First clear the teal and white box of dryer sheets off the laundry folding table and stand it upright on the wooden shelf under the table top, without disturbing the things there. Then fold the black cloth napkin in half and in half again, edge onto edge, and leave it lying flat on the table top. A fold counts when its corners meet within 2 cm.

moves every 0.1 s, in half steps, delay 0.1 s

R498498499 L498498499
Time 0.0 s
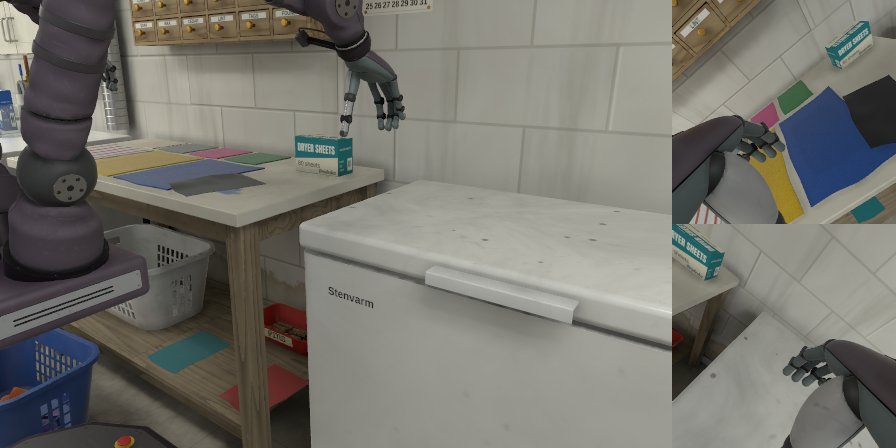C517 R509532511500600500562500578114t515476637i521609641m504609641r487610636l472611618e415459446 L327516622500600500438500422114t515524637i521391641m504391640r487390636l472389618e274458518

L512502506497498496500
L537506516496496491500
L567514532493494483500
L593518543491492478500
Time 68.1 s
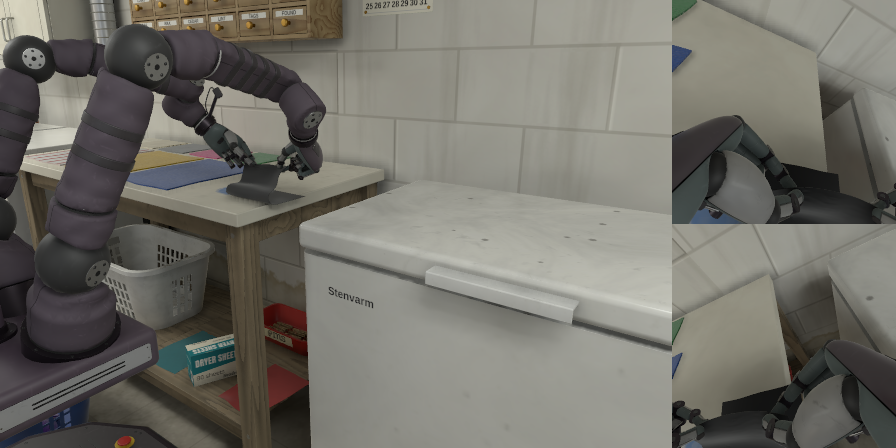C517 R463564572435557551576546546000t520533640i515544642m507538566r491537557l477535552e419498466 L439566594559555441465451420000t518465640i515451642m507463565r491463558l477464552e335498543

R521546529447540529500 L515540519468452546500e600544479
R518548522448538527500 L511542514467454544500e593550489
R511546514454534524500 L507540508471460539500e579550499
R506538510463526519500 L504532506477468533500
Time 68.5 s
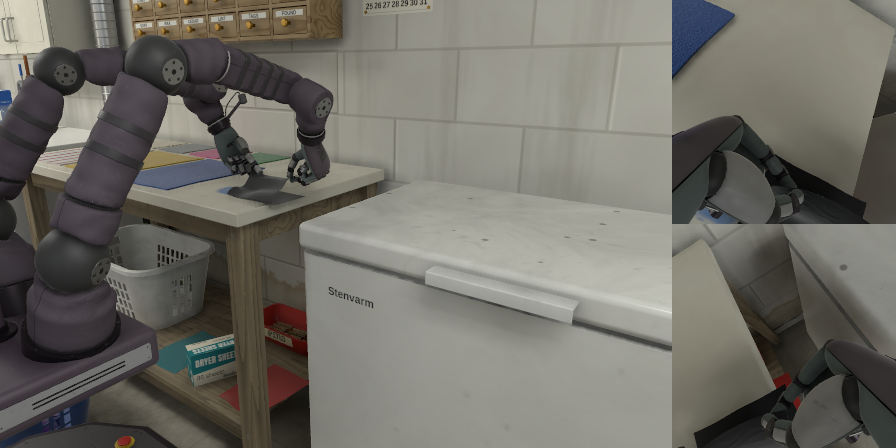C517 R468572578436561547573568510000t521534640i515544641m507538566r491537557l477535552e419502483 L442573598559560445503431428000t518465640i515452642m507463565r491463558l477464552e351505539

R503524504478516513500 L501518503485480521500
hold
R498500499497502501500 L497500501
hold
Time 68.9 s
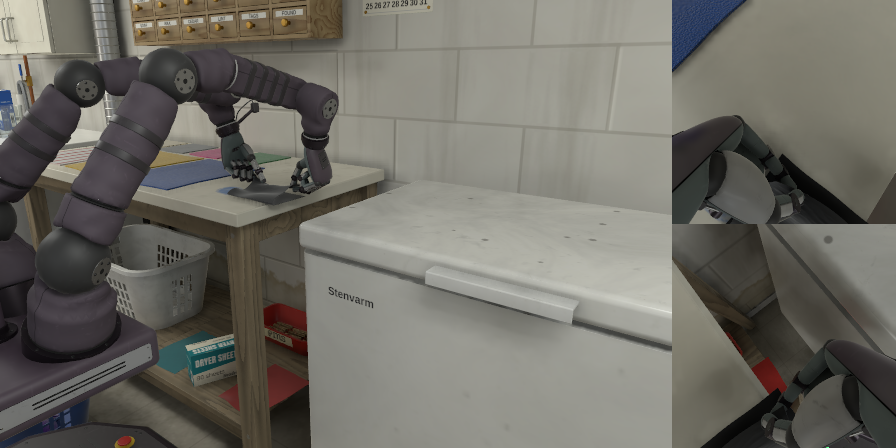C517 R469578579436563545566574490000t521534640i515544641m507538565r491537557l477535552e420506492 L443578599557563447524426437000t518465640i515452642m507463565r491463558l477464552e359510540

R498498499
hold
hold
R499496497t495508498i502492496m500500501r500499501l501500501 Lt498490497i502510495m500500502r500501501l501501501
R499494497t494500499i500502498m500498506r500498506l501498505 L498494499t497499499i501501498m500503504r500502505l501502504
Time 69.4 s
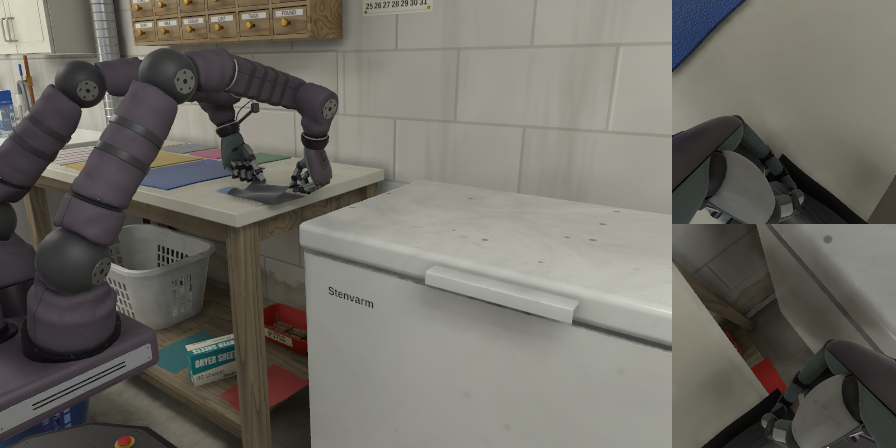C517 R469578579436563545566574490000t521534640i515544641m507538566r491536558l477535552e420506492 L443578599557563447524426438000t518465640i515452642m507463566r491464558l477464552e359510540

R499492497t494492500i500513499m500498511r500496509 Lt497509500i501491499m500502507r500503509l501504508
R498492499t494490500i499515499m500499507r500498507l500497507 L497492501t497512500i500489499m499501511r500501508l500503507
R505492494t498492500i500513500r500499506l500499506 L490492506t498511500i499489500r500501506l500501506
R514492485i500505500m500500503r500499504l500499505 L479492514t499505500i499496500m500500506r500502504l500500503
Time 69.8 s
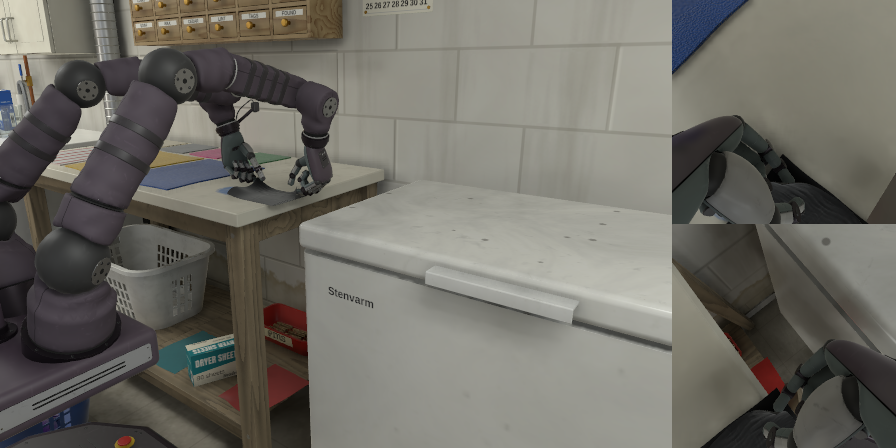C517 R469577579436563545566574490007t515525640i515558640m507536575r491533566l478532559e420506492 L443577599557563447524426437006t515474640i515442641m507465576r491466567l478468560e359510540

R524494474t500499500r500499503 L469492522t500501500i500499500
R527494469m500499504 L463490524
R527494460501500503500 L464486522504502500500
R522492453503498508500 L468480515510506503500
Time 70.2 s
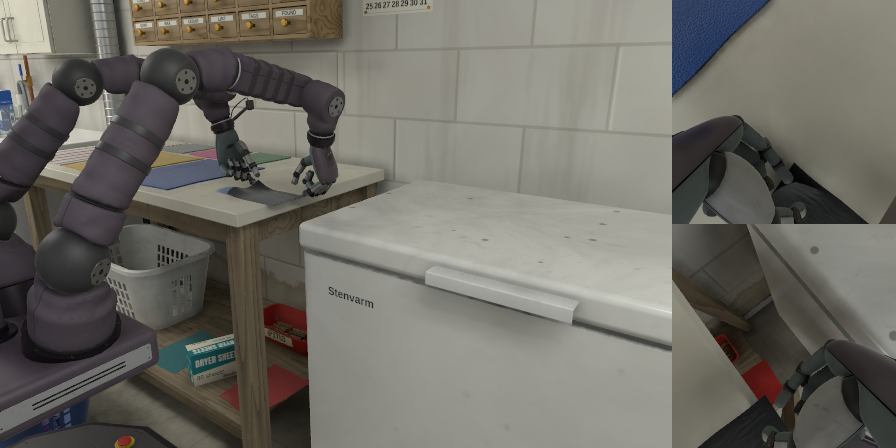C517 R473576575436563545566574490010t515523640i515561640m507535579r491532570l478532563e422506491 L438576603557563447524426437010t515477640i515439641m507465580r491468570l478468563e357509541

R516492446504496513500 L471468508521514504500
R510492445508496515500 L474456503530520506500
R505494455507496513500 L474450498536524509500
R500496473 L476450490538526508500
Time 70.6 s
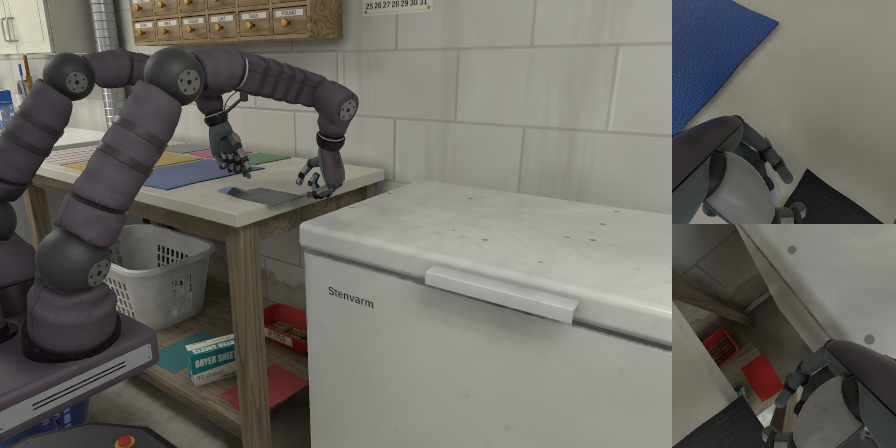C517 R476575565431556546560580494010t515523640i515561640m507534580r491532570l478532563e425506485 L433570605550572452519437425010t515477640i515439641m507465580r491468570l478468563e353505537

L479456480538526508500
L483466471538526508500
L487474460538526508500
L490480453540526509500
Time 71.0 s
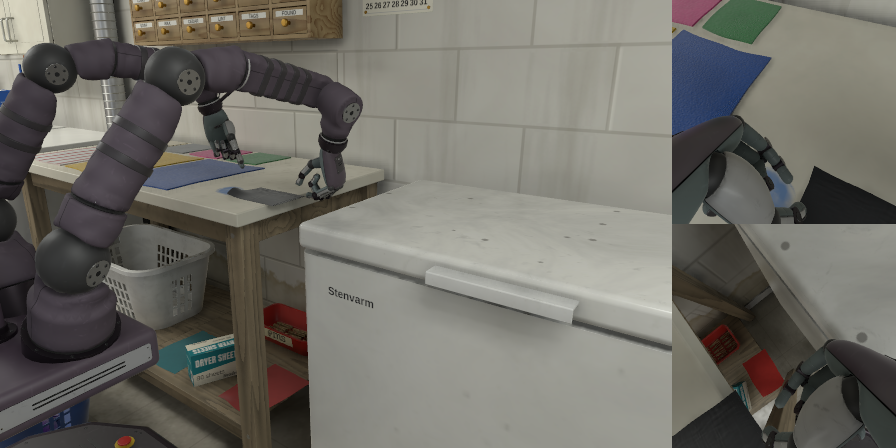C517 R476574564430555545559580495010t515523640i515561640m507534580r491532570l478532563e426506484 L430565602540583462510454412010t515477640i515439641m507465580r491468570l478468563e349502530

L495486444540526509500e483486413
L497490440538526508500
L498492443534522508500
R498498499 L495494453530518506500
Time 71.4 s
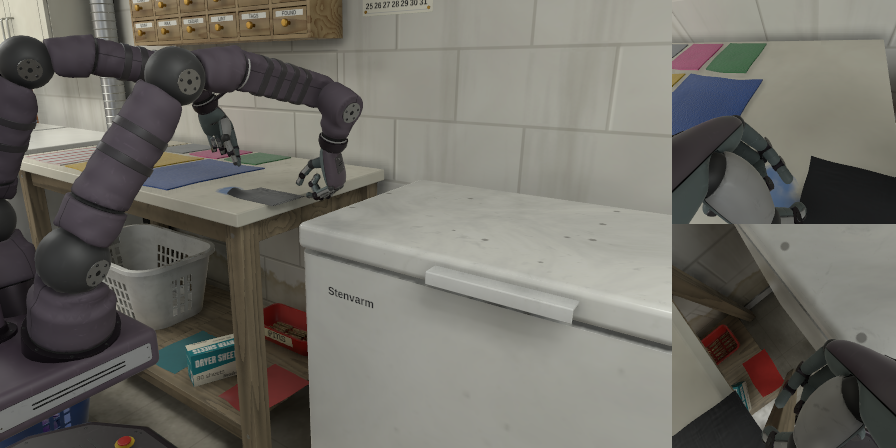C517 R476574564430555545559580495010t515523640i515561640m507534580r491532570l478532563e426506484 L428563594531592476497476403010t515477640i515439641m507465580r491468570l478468563e345499516

L497496467521512504500
L497498483510508503500
hold
hold
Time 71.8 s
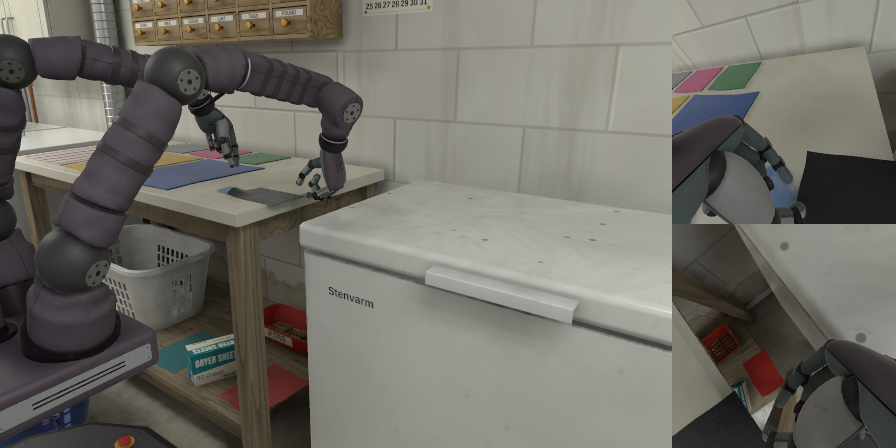C517 R476574564430555545559580495010t515523640i515561640m507534580r491532570l478532563e426506484 L428563589527595485490487401010t515477640i515439641m507465580r491468570l478468563e343499506

L496498498500500500500
hold
hold
R491512504495510511500t500493500i500507500 L512512490504502500500
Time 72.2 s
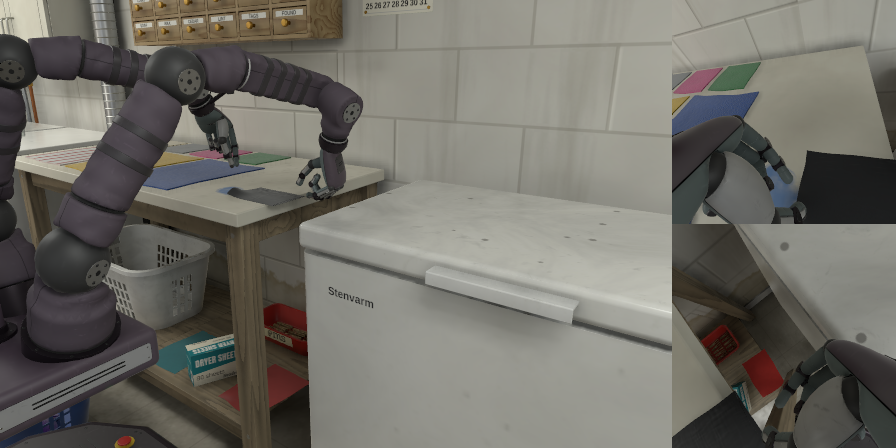C517 R476574564430555545559580495010t515523640i515561640m507534580r491532570l478532563e426506484 L428563589527595485490487401010t515477640i515439641m507465580r491468570l478468563e343499506

R483528512490520520500t500486500i500514500 L523526480508506502500
R477540515486526527500t500488500 L534540472513508502500
R474542516486528529500 L534546472513508502500
R474536516487526529500 L524546479511506501500
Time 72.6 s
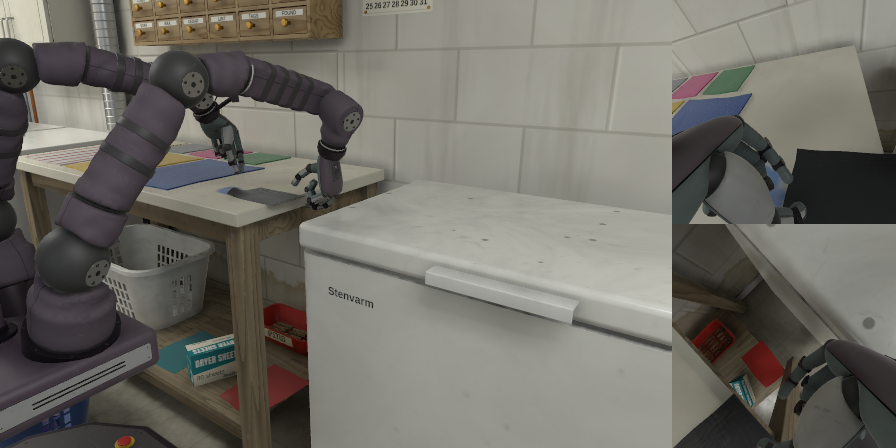C517 R473579566429549550549586484029t515510640i515574640m507535580r491532570l478532563e427507486 L432567586526596489487492401010t515477640i515439641m507465580r491468570l478468563e345500503

R473530518489524526500 L513544487
R470520519493516519500 L505540494
R469512520495508509500 L501534498500500500500
R469506522 L498528499
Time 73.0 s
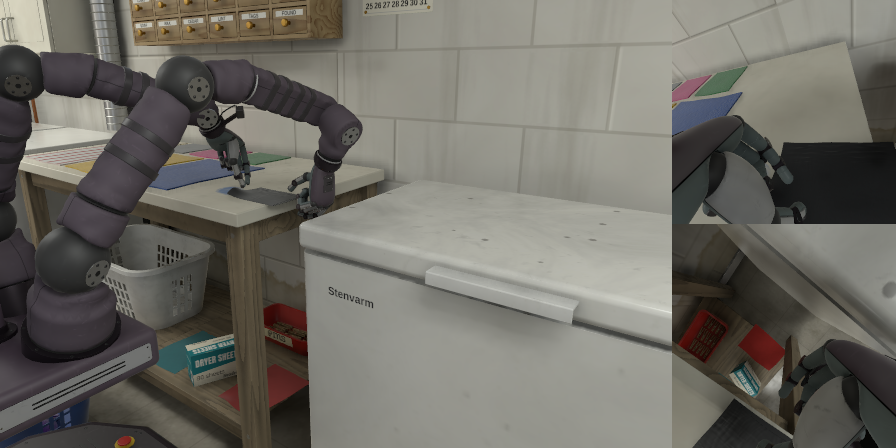C517 R469584569429542557533591474030t515510640i515574640m507535580r491532570l478532563e428509490 L435575584525596492485495401010t515477640i515439641m507465580r491468570l478468563e349504499

R469502522 L496524500
R469498522 L496522500
R472498520 L497520501
R479498514 L498514499
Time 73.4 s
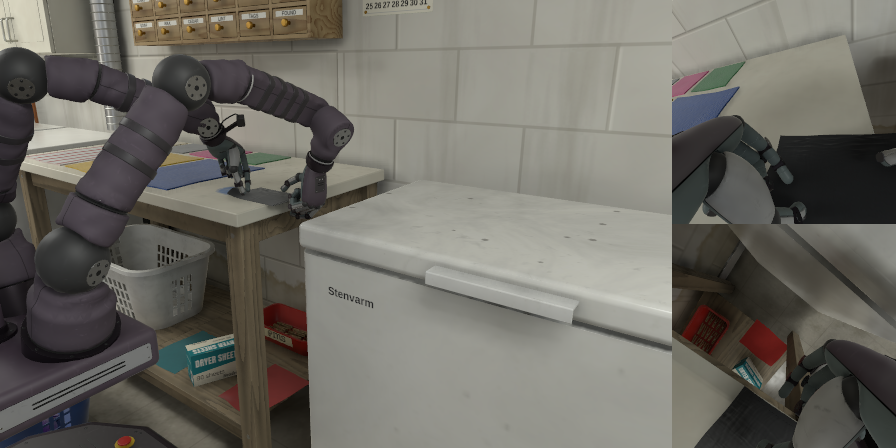C517 R464585574429542557533591473030t515510640i515574640m507535580r491532570l478532563e426508491 L435580584525597492485495401010t515477640i515439641m507465580r491468570l478468563e352505499

R487498507
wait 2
Li500501500
hold
R498492499t500507500i500496500
R501484498
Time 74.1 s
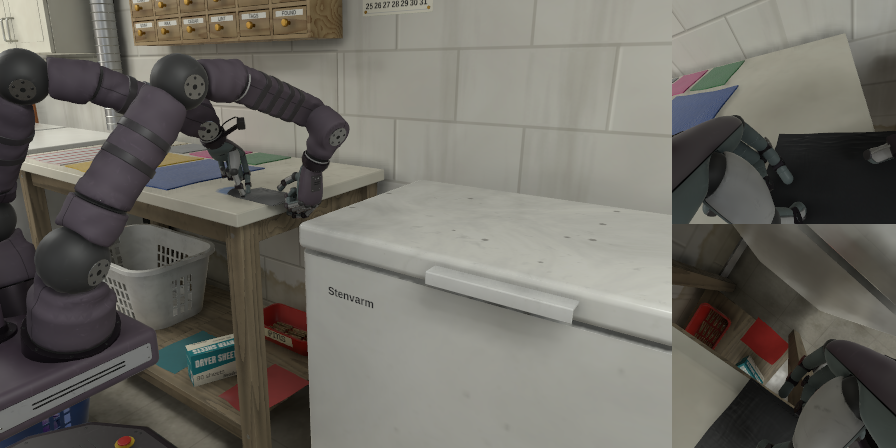C517 R462585575429542557533591473030t515510640i515574640m507535580r491532570l478532563e425508491 L435581584525596492485495401009t515477640i515440640m507465580r491468570l478468563e352505499

R501474498i500496500
R501468498t500503500i500496500
R499466497i500496500
R499466497t500503500i500496500
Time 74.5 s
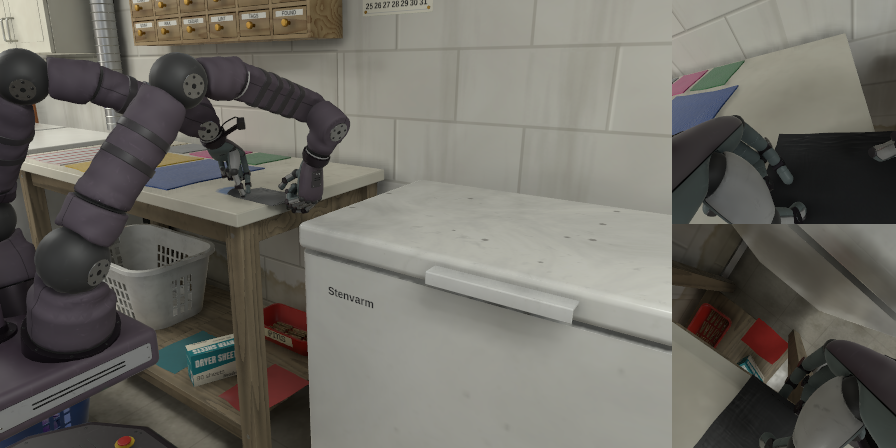C517 R463581574429542557533591473019t515517640i515568640m507535580r491532570l478532563e425507490 L435581584525596492485495401009t515477640i515440640m507465580r491468570l478468563e352505499

R498472499t500504500i500496500
R497484501t500504500i500496500
R494496504t500504500i500496500
R494502504t500504500i500496500
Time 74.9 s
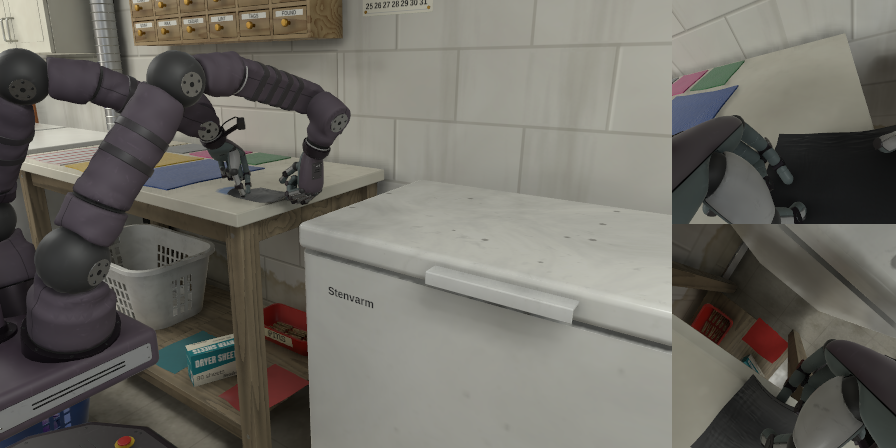C517 R463577574429542557533591473012t515521640i515563640m507535580r491532570l478532563e424507490 L435581584525596492485495401009t515477640i515440640m507465580r491468570l478468563e352505499

R494504504t500504500i500496500 Li499500501
R496504500t500505500i500496500
R498506499t500505500i500496500
Rt500505500i500496500
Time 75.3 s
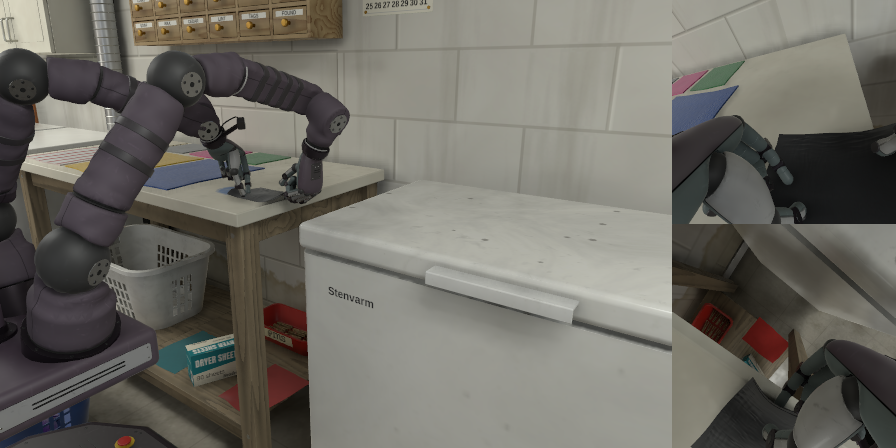C517 R462578575429542557533591473005t515527640i515558640m507535580r491532570l478532563e424507490 L435581584525596492485496401009t515477640i515440641m507465580r491468570l478468563e352505499

R501506498t500505500i500496500
R498504499t500505500i500495500
R498506499t500505500i500495500 Li501500500
R498504499t500505500i500495500
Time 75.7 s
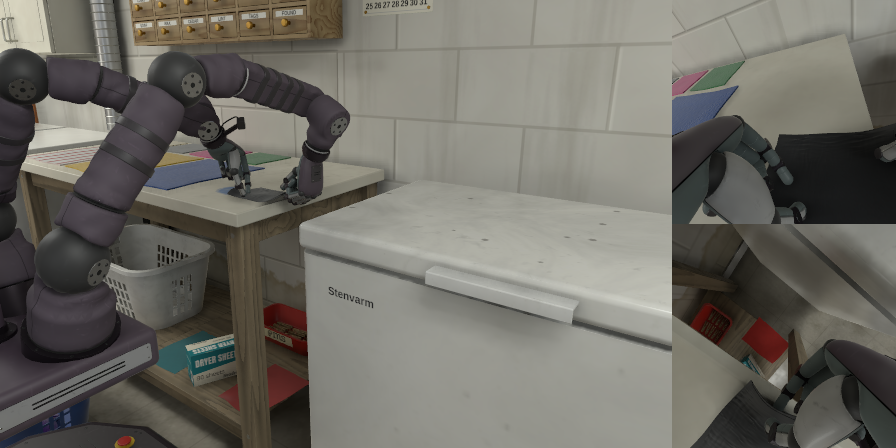C517 R463579574429542557533591473000t516533640i515553641m507535580r491532570l478532563e425507490 L435581584525596492485496401009t515477640i515440641m507465580r491468570l478468563e352505499

R499504497t500505500i500495500
R499502497t500505500i500494500
R498502499t499507499i500493499 Li499499500
R498500499t500505498i500496498
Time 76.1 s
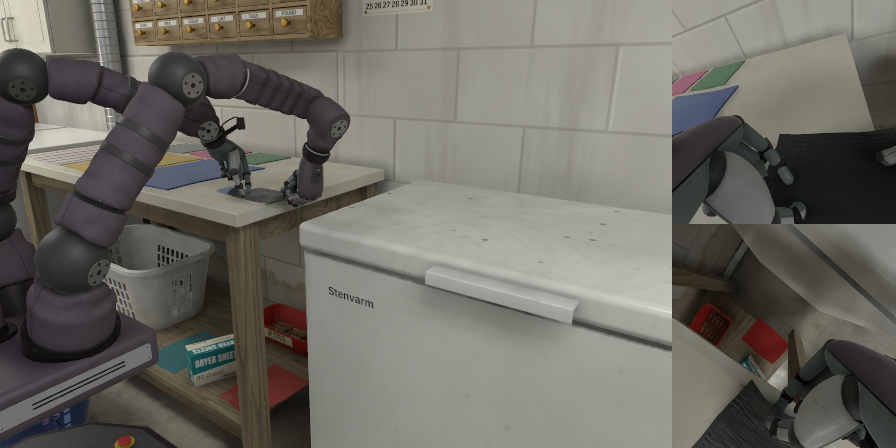C517 R463580574429542557533591473000t515535641i515550642m507535580r491532570l478532563e425508490 L435581584525596492485495401009t515477640i516440641m507465580r491468570l478468563e352505499

Rt501510497i502491496m500501499r500500499l500500499
Rt501514495i502487494m500500496r500500496l500500497
Rt501515496i502486495
Rm500500496r500500496l500501497
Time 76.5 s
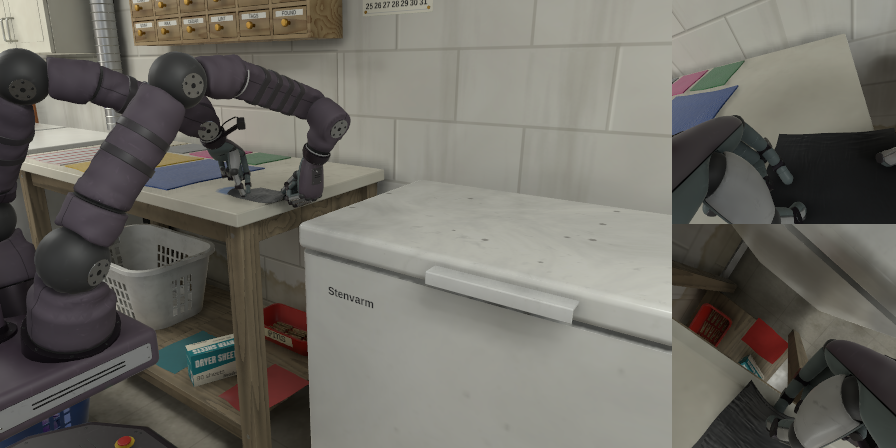C517 R463580574429542557533591473000t515535641i515549642m507535577r491532567l478532561e425508490 L435581584525596492485495401009t515477640i515440640m507465580r491468570l478468563e352505499

Rm500500496r500501496l500501497
Rt501515495m500500496l500501497
R497498501m500500496r500501497l500501497
Rm500500496r500501497l500501497
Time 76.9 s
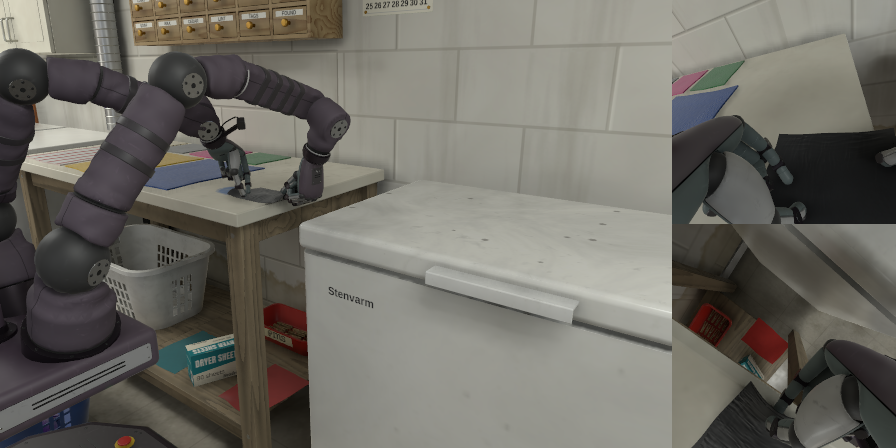C517 R463580574429542557533591473000t515535641i515549642m507535572r491533563l478533557e425508490 L435581584525596492485495401009t515477640i515440640m507465580r491468570l478468563e352505499

Rm500500496r500501497l500501497
Rm499500496r500501497l500501497
Rm499501497r500501498
Rr500502498l499501499
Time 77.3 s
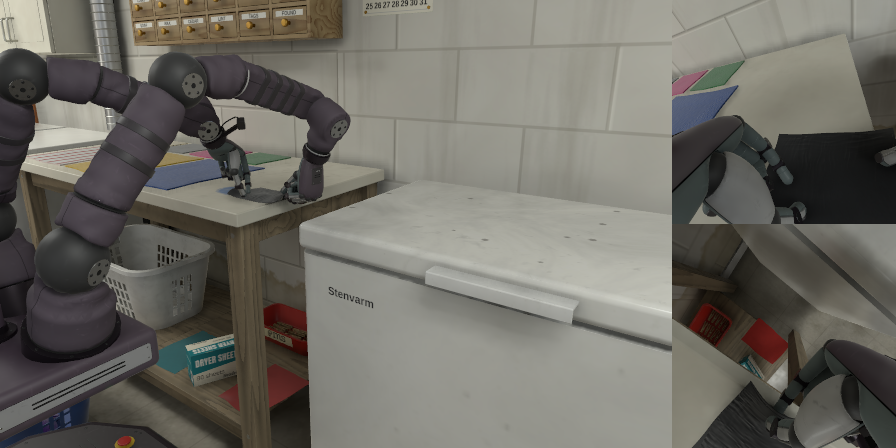C517 R463580574429542557533591473000t515535641i515549642m507536567r491535558l478534552e425508490 L435581584525596492485495401009t515477640i515440640m507465580r491468570l478468563e352505499

Rm500502499l499501499
L496498500
L495476502
L488450505
L475422514
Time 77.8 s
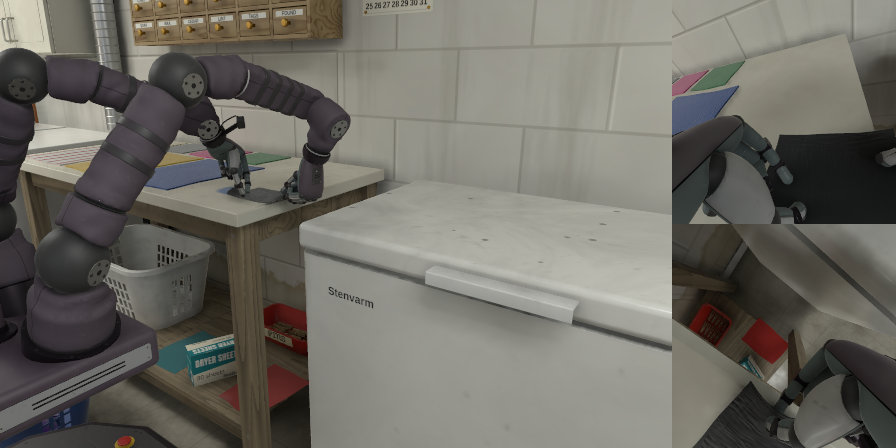C517 R463580574429542557533591473000t515535641i515549642m507538566r491536557l477535552e425508490 L435579584525597492485495401010t515477640i515439641m507465580r491468570l478468563e352505499

R496494500497500496500 L453410526498500499500
R492478503490500484500 L419422540496498500500
R485458508481502466500 L387444555491496500500
R475442514473502451500 L365462564490496502500
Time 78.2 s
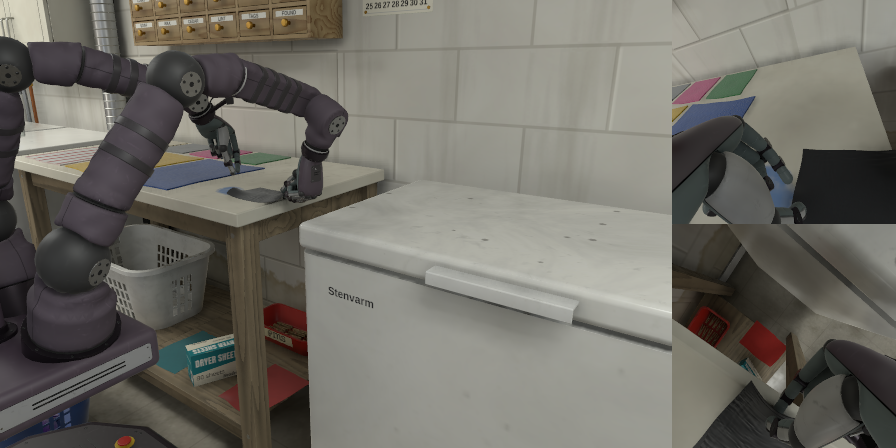C517 R463579574431547555537588471000t515535641i515549642m507538566r491536557l477535552e424507490 L426566589525596490486494401010t515477640i515439641m507465580r491468570l478468563e343500502

R468438520468504443500 L358470567490496502500
R458440526465504440500 L357474569490496502500
R450444533466504438500 L357474569490496502500
R442452540466504438500e401492542 L356474568490496502500
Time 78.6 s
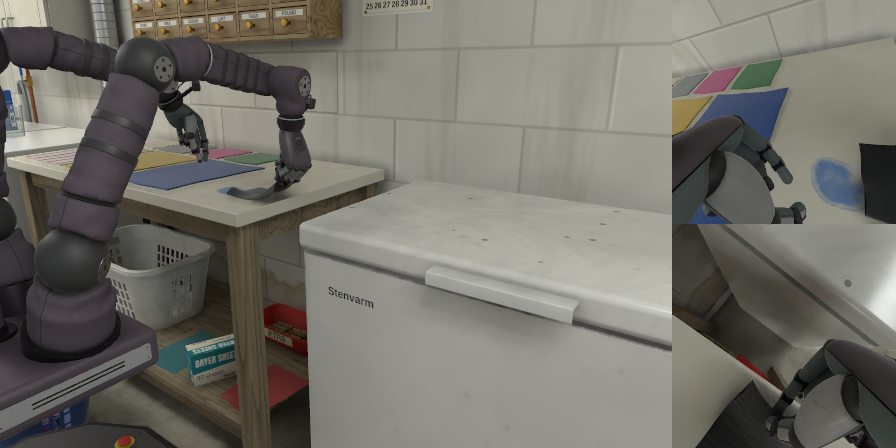C517 R458570578456579543564561453000t515535641i515549642m507538566r491536557l477535552e407500492 L399560602525596485489487401010t515477640i515439641m507465580r491468570l478468563e324492512

R437460544466504438500 L357474566490496502500
R432472546465504437500 L357476566490496502500
R429482547465504437500 L357474566490496502500
R429496547465504435500 L357474566490496502500
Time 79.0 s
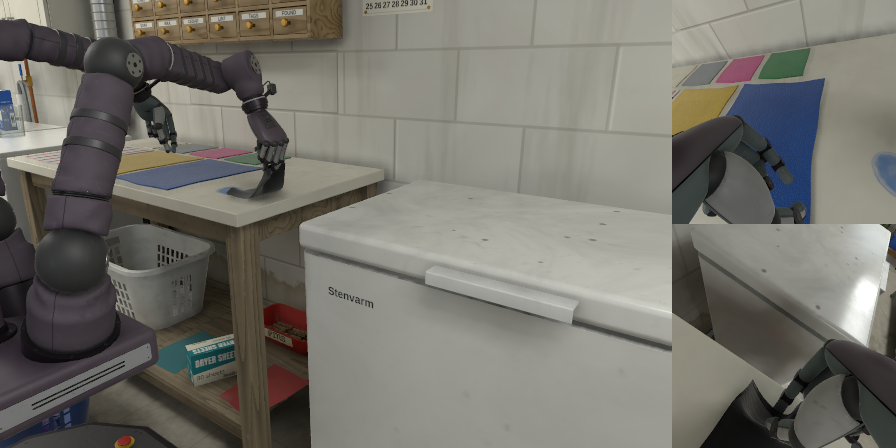C517 R448565585489596525579524443000t515535641i515549642m507538566r491536557l477535552e390502502 L375555614525595480491481402010t515477640i515439641m507465580r491468570l478468563e311490519

R433508544466504438500 L359474565490498502500
R438520543466502438500 L370476562490498502500
R443532536466502438500 L383478555492498503500e460504545
R452542532466504438500 L407482542495498502500e466504537
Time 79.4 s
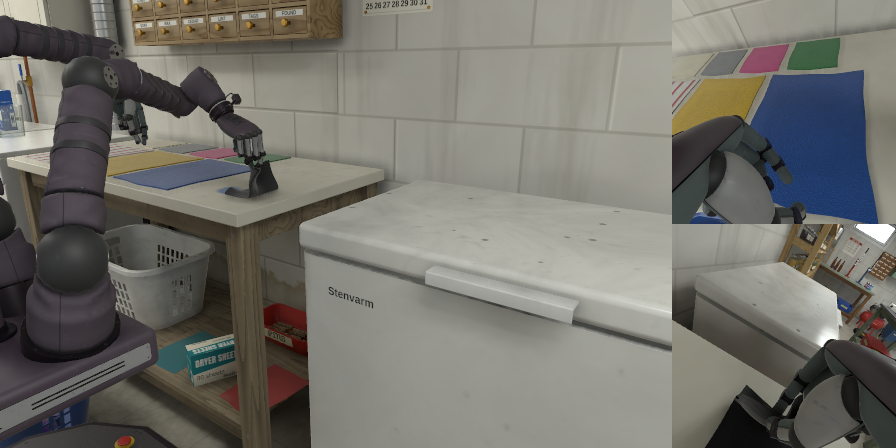C517 R440568592525597504579482441000t515535641i515549642m507538566r491536557l477535552e373512516 L352551625525594475493476403010t515477640i515439641m507465580r491468570l478468563e303490526

R461548525467504441500 L432486528495498502500
R471550517471504447500 L461490514
R481544511475502456500 L484494505
R491528504485502472500
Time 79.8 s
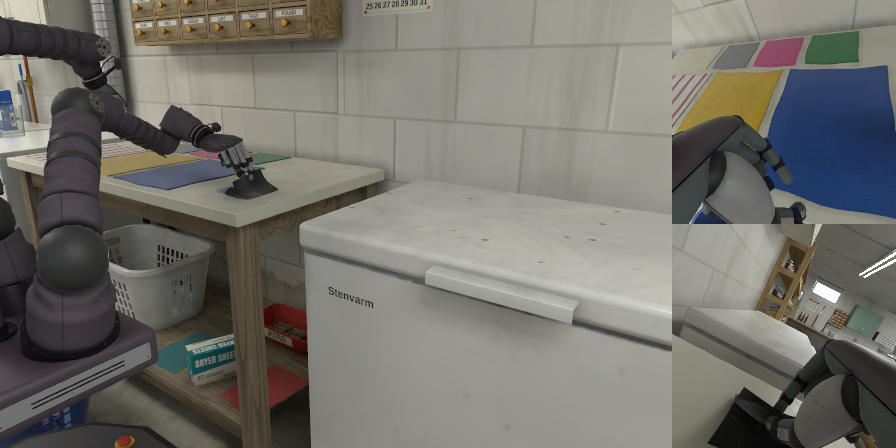C517 R436575595552585488568451445000t515535641i515549642m507538566r491536557l477535552e363523525 L343549629525593473494473404010t515477640i515439641m507465580r491468570l478468563e300491530

L499498497
hold
hold
R500500496500500500500
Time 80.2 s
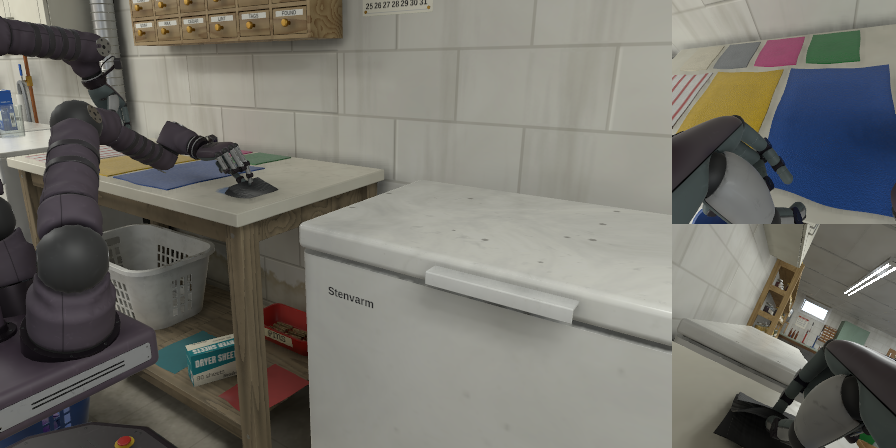C517 R435577595559579484562442447000t515535641i515549642m507538566r491536557l477535552e359530529 L343549629524593473494473404010t515477640i515439641m507465580r491468570l478468563e300491530

hold
hold
hold
R501500498
L503496495
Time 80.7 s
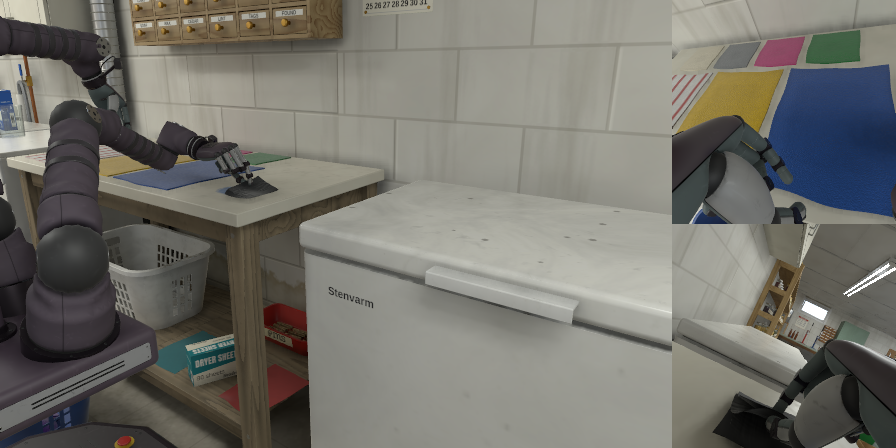C517 R435577595559579484562442447000t515535641i515549642m507538566r491536557l477535552e359530528 L343549629524593473494473404010t515477640i515439641m507465580r491468570l478468563e300491530

hold
hold
L502498496
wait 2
R501496498t501513496i502489495m500499501r500500501l500500501
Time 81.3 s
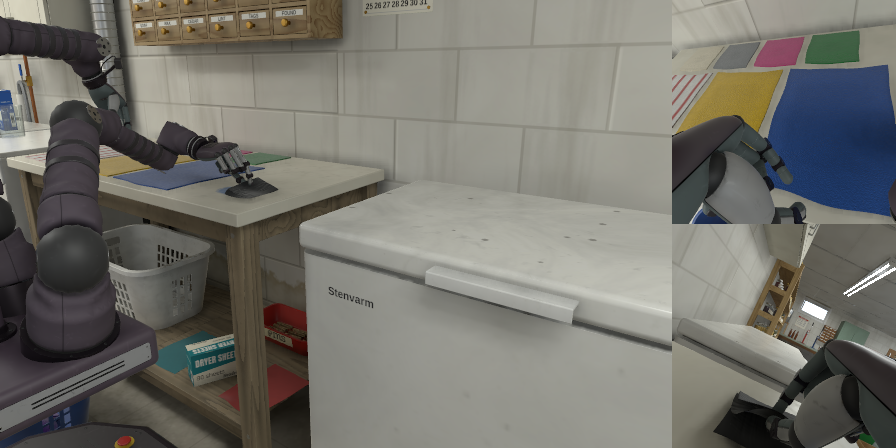C517 R435577595559579484562442447000t515535641i515549642m507538566r491536557l477535552e359530529 L344549629524593473494473404010t515477640i515439641m507465580r491468570l478468563e300491530

Rt501503498i501498497m500500504r500498505l501498505
R502494496t500493498i500508498m500496508r500496508l501497507
R499492497t500489499i500511499m500499507r500498507l501499506
R492492503t500488500i500511500m500500504r500499507l500499506
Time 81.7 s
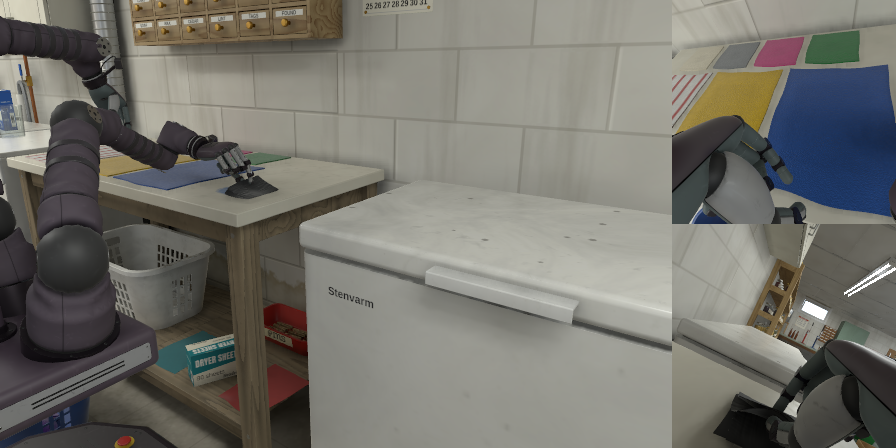C517 R435576595559579484562442447002t515529639i515556640m507535573r491533565l478533559e359530528 L344549629524593473494473404010t515477640i515439641m507465580r491468570l478468563e300491530

R484494510t500494500i500505500m500500503r500499505l500499504
R479496514i500501500m499499506
R477496515r500500501
R478492513m500500503
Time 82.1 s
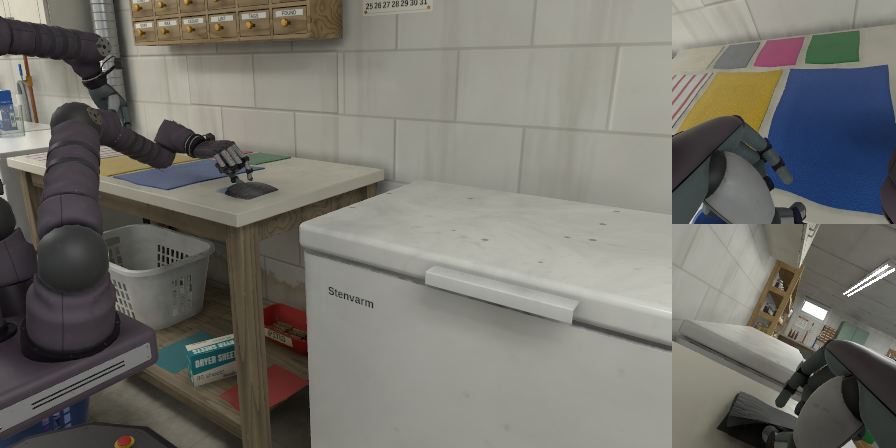C517 R433576597559579484562442447010t515523639i515561640m506535579r491532570l478532562e359531529 L344549629524593473494473404010t515477640i515439641m507465580r491468570l478468563e300491530

R478488512501498503500i500499500
R483480507499492511500
R486474502498486517500
R487464498496478525500
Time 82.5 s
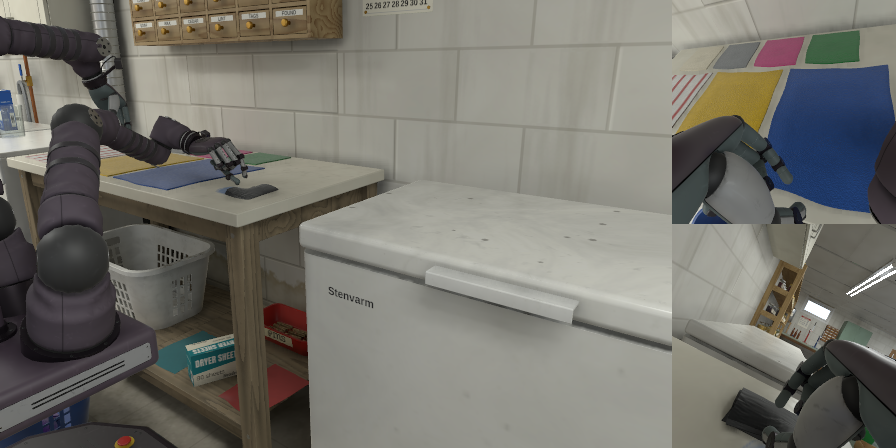C517 R429573599556582485567445450010t515523639i515561640m507535580r491532570l478532562e359530529 L344549629524593473494473404010t515477640i515439641m507465580r491468570l478468563e300491530

R487456495496474529500
R486450493497474532500
R487448491497474532500
R488448494497474532500
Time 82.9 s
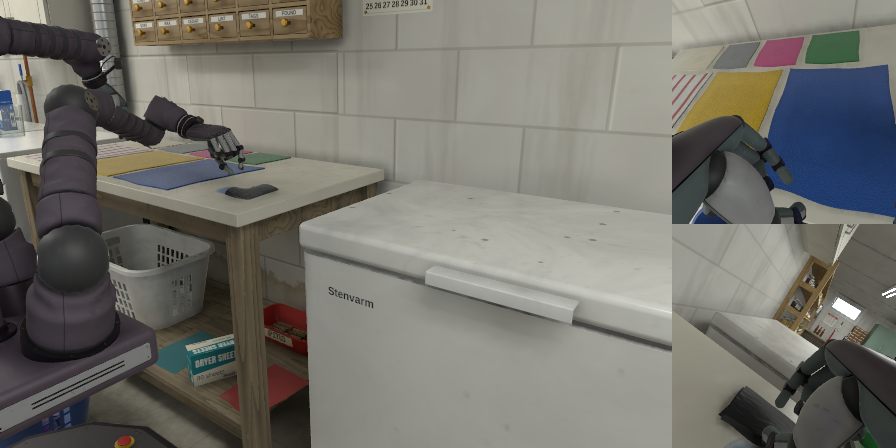C517 R426567599544589490581456461010t515523639i515561640m507535580r491532570l478532562e361522523 L344549629524593473494473404010t515477640i515439641m507465580r491468570l478468563e300491530

R488450494495474531500
R489458495495478527500
R493466496498482521500
R495480497500488513500
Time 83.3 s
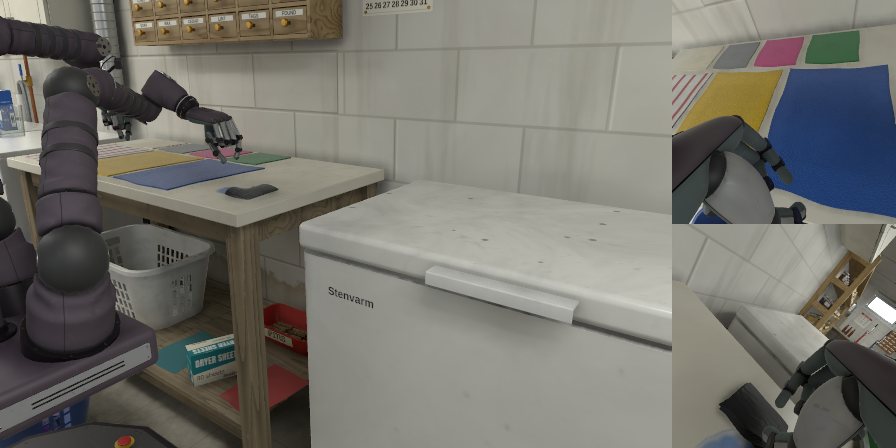C517 R423560599529595493592470474010t515523639i515561640m507535580r491532570l478532562e366513516 L344549629524593473494473404010t515477640i515439641m507465580r491468570l478468563e300491530

hold
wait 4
R502498496
R503498495
R504500493
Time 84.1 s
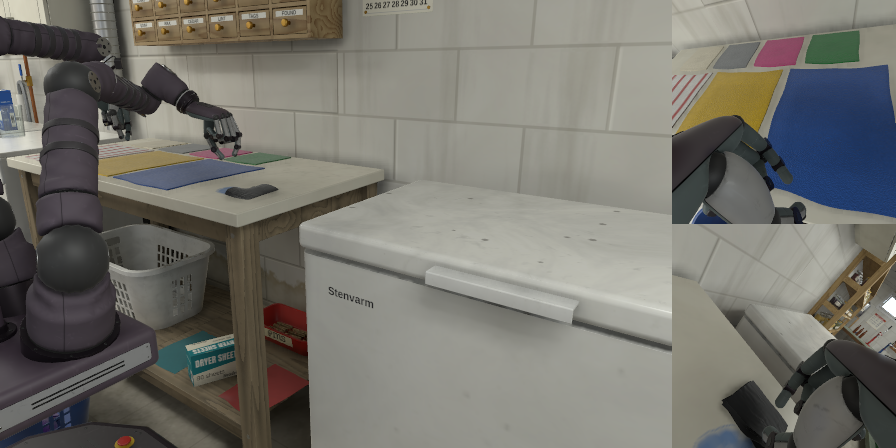C517 R422558599525597495594474478010t515523639i515561640m507535580r491532570l478532562e367511513 L344549629524593473494473404010t515477640i515439641m507465580r491468570l478468563e300491530

R503500495
R502498496
hold
hold
hold
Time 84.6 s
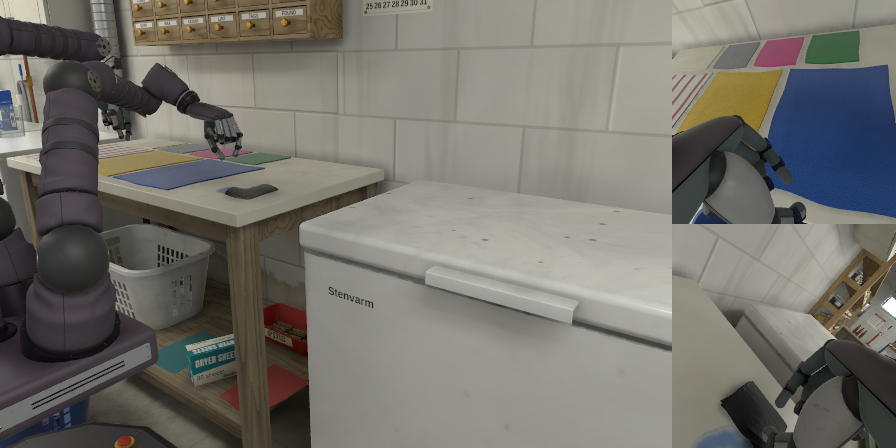C517 R423558598525597495594474478010t515523639i515561640m507535580r491532570l478532562e368511513 L344549629524593473494473404010t515477640i515439641m507465580r491468570l478468563e300491530

R507508490499494506500
R511520483500484513500
R520530474502476519500
R522536471502470523500
R523538469501468525500
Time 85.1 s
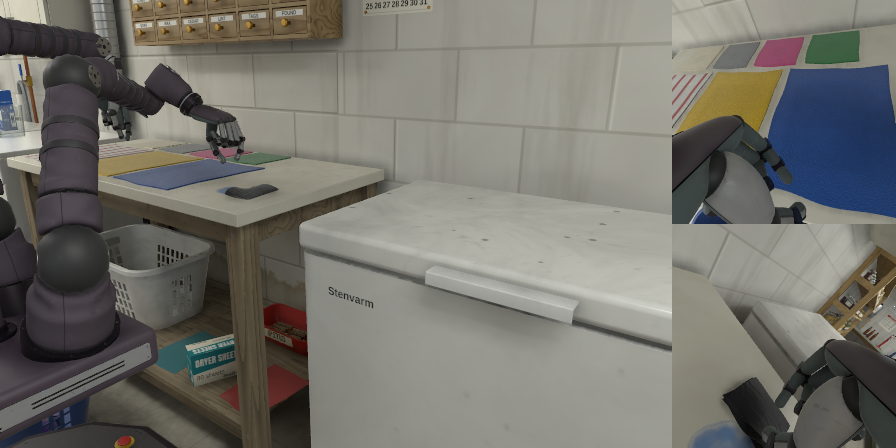C517 R424561596520598496597480485010t515523639i515561640m507535580r491532570l478532562e370507509 L344549629524593473494473404010t515477640i515439641m507465580r491468570l478468563e300491530

R523540469501468525500
R521538472502470523500
R516534477501474521500
R514536482502482514500
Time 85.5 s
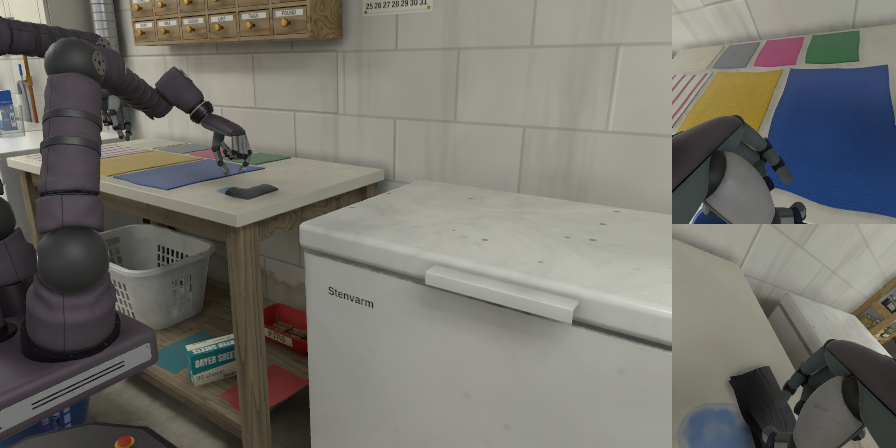C517 R427569591505600499600496505010t515523639i515561640m507535580r491532570l478532562e379499498 L344549629524593473494473404010t515477640i515439641m507465580r491468570l478468563e300491530

R509540487
R505542491
R501538494
R499532497
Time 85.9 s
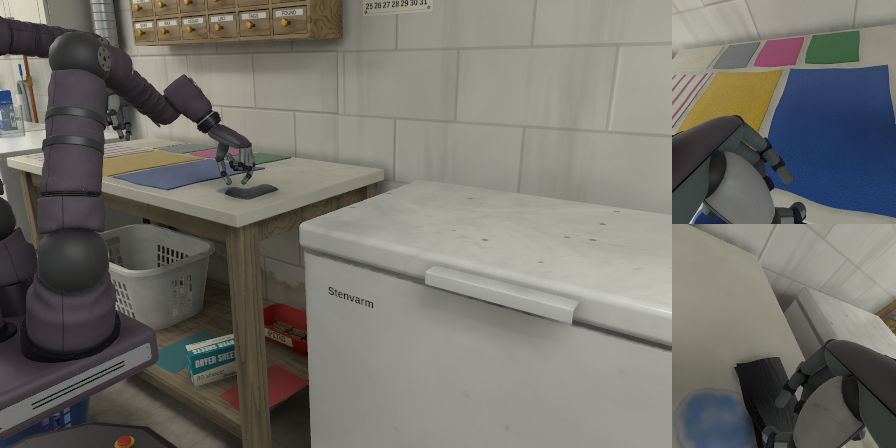C517 R429576590500600500599500511010t515523639i515561640m507535580r491532570l478532562e381499497 L344549629524593473494473404010t515477640i515439641m507465580r491468570l478468563e300491530

R499526497
R501516498
hold
hold
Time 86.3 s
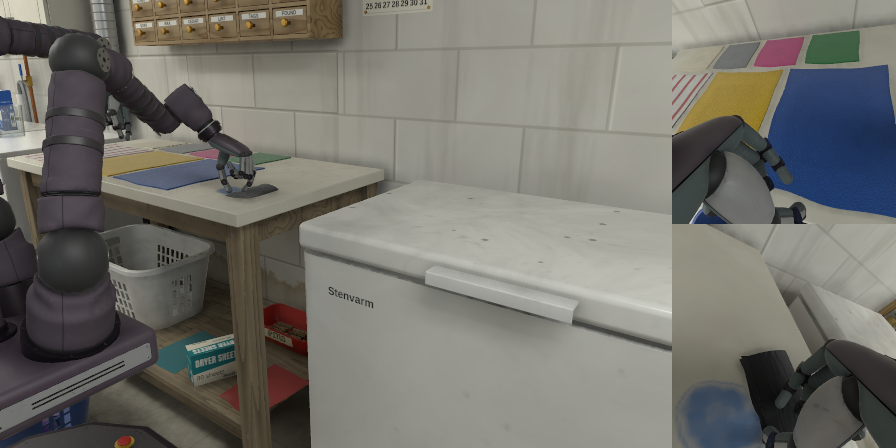C517 R429580590500600500599500511010t515523639i515560640m507535580r491532570l478532562e380499497 L344549629524593473494473404010t515477640i515439641m507465580r491468570l478468563e300491530

Ri500501501
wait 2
R499480497499496502500
R503460499499490502500
R512450504500482500500i500502501
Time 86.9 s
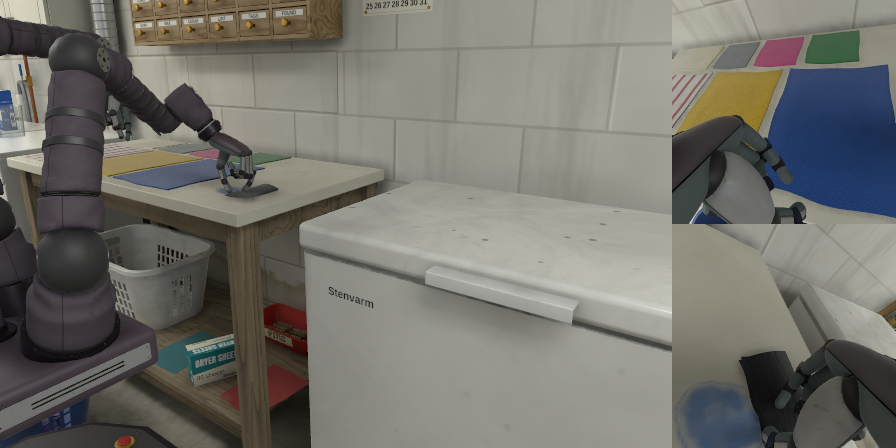C517 R429579590500600500599500512010t515523639i515560641m507535580r491532570l478532562e380499497 L344549629524593473494473404010t515477640i515439641m507465580r491468570l478468563e300491530

R521458508500472500500i500500501
R532474512500464500500i500499500
R541486516500460500500
R545494518502458501500
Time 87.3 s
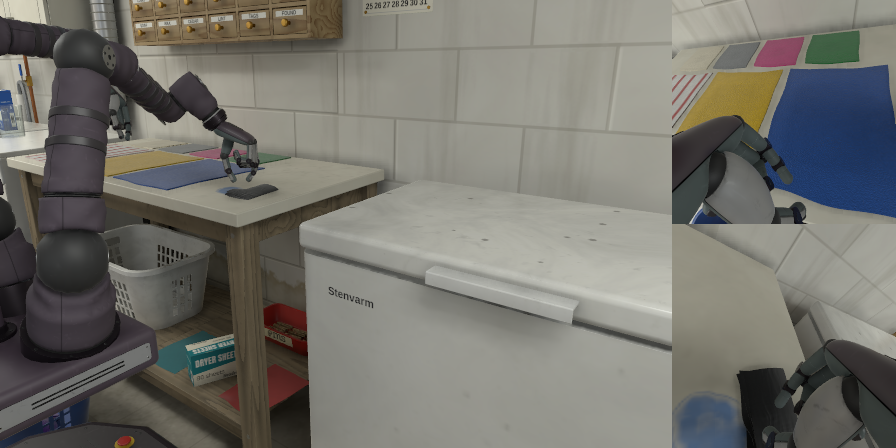C517 R433572592500600499595500531010t515523639i515561641m507535580r491532570l478532562e386497494 L344549629524593473494473404010t515477640i515439641m507465580r491468570l478468563e300491530

R545496518502456501500
R539498515502458501500
R534502513502462501500
R524516510502474501500
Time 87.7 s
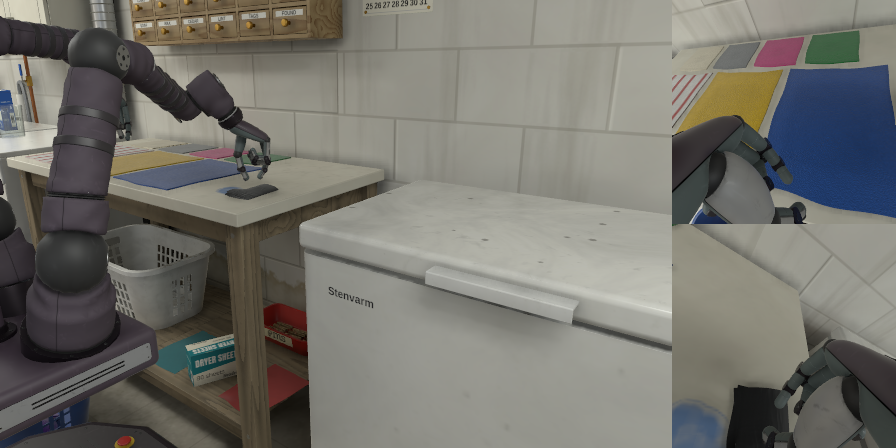C517 R440572595500600499586501552010t515523639i515560641m507535580r491532570l478532562e391497492 L344549629524593473494473404010t515477640i515439641m507465580r491468570l478468563e300491530

R517530506502486501500
R510536503
R504532500
R501526498
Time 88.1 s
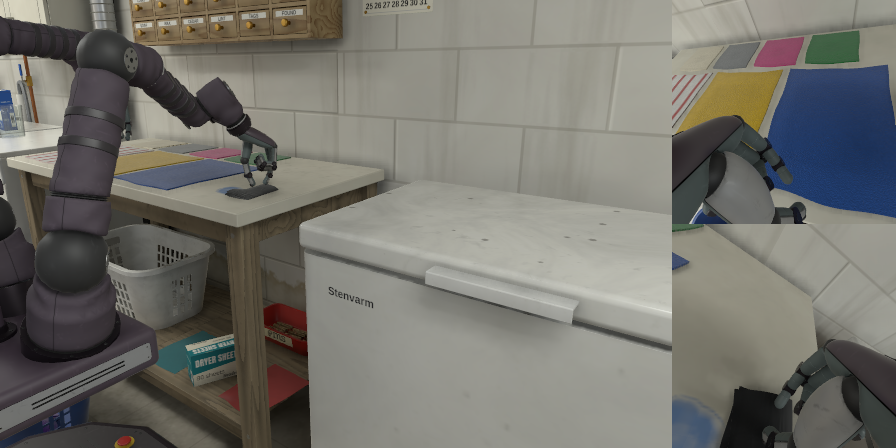C517 R443578596499600500581501559010t515523639i515560641m507535580r491532570l478532562e394498494 L344549629524593473494473404010t515477640i515439641m507465580r491468570l478468563e300491530

R499524497
R499518497
hold
Ri500502500
